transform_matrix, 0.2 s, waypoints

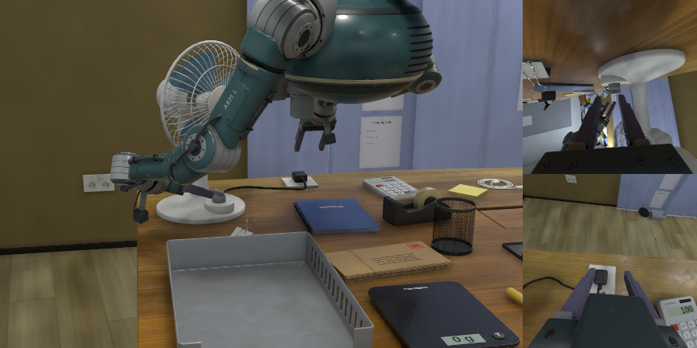R 304 -375 109, 48 -49 -73, -71 -71 0, 54. L 337 28 80, -4 -91 -41, 100 -5 1, 31. Camera -580 1114 519, 55 -79 -27, -82 -57 0
right matrix: 0.515 -0.707 0.485 0.304 -0.514 -0.707 -0.485 -0.375 0.686 0.001 -0.728 0.109; gripper: 0.054
left matrix: 0.032 0.999 -0.039 0.337 0.414 -0.048 -0.909 0.028 -0.910 0.013 -0.415 0.080; gripper: 0.031

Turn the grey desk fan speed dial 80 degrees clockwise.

right matrix: 0.515 -0.706 0.485 0.304 -0.514 -0.708 -0.485 -0.375 0.686 0.000 -0.728 0.109
left matrix: 0.001 1.000 0.005 0.338 0.375 0.004 -0.927 0.007 -0.927 0.003 -0.375 0.073
